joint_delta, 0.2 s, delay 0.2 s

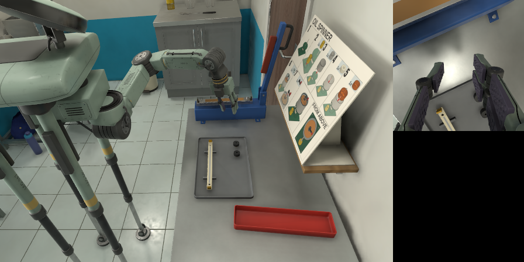R joints -79 99 73 115 -93 -94 81, 679 168 118, 23 9 -97, 86 -47 17, 44. Torso joints 608. Base. Camera 554 -779 778, -2 77 -63, 100 -4 -8

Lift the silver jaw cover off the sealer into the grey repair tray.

R480493491492508490709500 T501 B500500500
